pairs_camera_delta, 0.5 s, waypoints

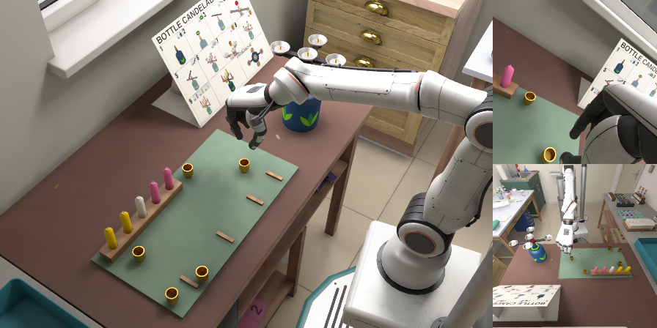R -1 -67 1423, 0 67 75, -71 -52 47, 13, tips 22 42 175, 23 90 177, 9 62 103, -14 58 92, -30 56 83. Camera 1934, 1 -66 -75

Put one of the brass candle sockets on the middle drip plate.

position x=-5 y=+38 z=+38 rotation rx=+0.0 ry=-2.0 rz=-1.3 grip=+9 thumb thumb_x=-1 thumb_y=-5 thumb_z=+2 index index_x=-1 index_y=+7 index_z=+1 middle middle_x=-1 middle_y=+0 middle_z=+2 ring ring_x=+0 ring_y=+0 ring_z=+2 little little_x=+0 little_y=-1 little_z=+2
